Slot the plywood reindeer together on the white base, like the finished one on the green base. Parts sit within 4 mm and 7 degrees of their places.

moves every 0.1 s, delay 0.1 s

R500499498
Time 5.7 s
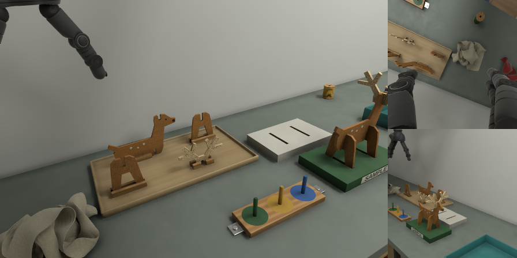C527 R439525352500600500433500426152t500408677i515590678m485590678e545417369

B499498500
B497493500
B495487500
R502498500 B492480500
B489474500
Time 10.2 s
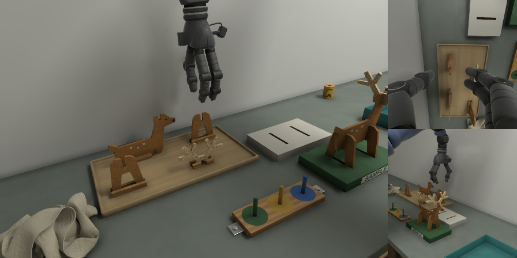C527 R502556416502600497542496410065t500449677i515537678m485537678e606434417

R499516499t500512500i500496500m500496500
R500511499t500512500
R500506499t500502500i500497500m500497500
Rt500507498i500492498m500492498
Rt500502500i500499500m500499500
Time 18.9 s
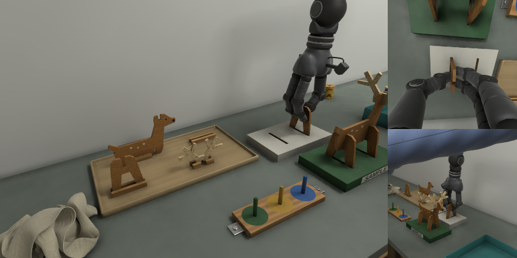C527 R572576415490599498411490455000t500488676i515511677m485511678e684465431

R500504499
R500504499
R500504498
R501504498
R501499499
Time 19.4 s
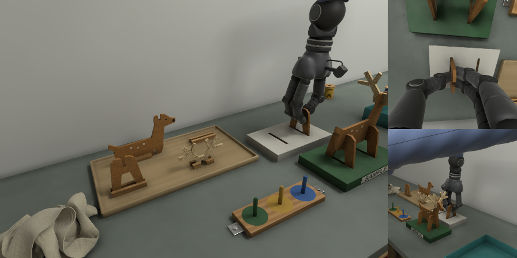C527 R572577415490599499411490455000t500489676i515511677m485511678e684466432

hold
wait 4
Rt500510496i500493497m500492497
R501500498t500499500i500499500m500499500
Rt500498500i500501500m500501500
Rt500497500i500502500m500503500
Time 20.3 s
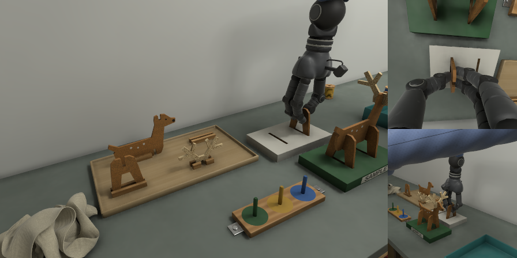C527 R572577415490599498411490455001t500488676i515512677m485511678e684466431

Rt500497500i500504500m500504500
R500498499t500501500i500500499m500500499
R500493499t500493500i500508500m500508500
R500487498t500490500i500509500m500510500
R499480498i500509501
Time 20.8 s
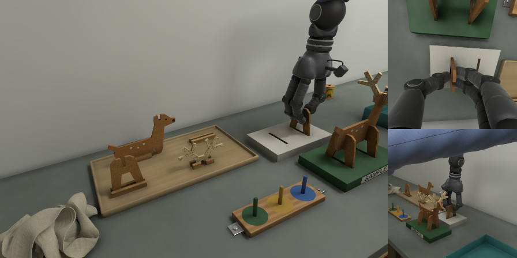C527 R572577415490599498411490455009t500484676i515515677m485515678e684466431

R498473498
R493465496500498500500t500498500e498486496
R485462492500495500500t500496500i500504500m500504500e489478496
R471467487500490499500t500493500i500507500m500507500e472474499
R460476482500485499500m500506500e457474501
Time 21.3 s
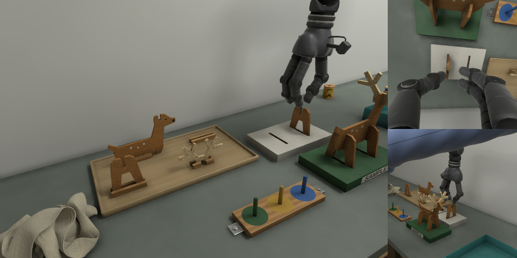C527 R569561414489599498413490452028t500474676i515525678m485525678e683459429

R453487479500482499500e447477502
R451495478500480499500e444482503
R451498478500479499500e444486501
R451498477500479500500e444487498
R451499477500479500500e445489496
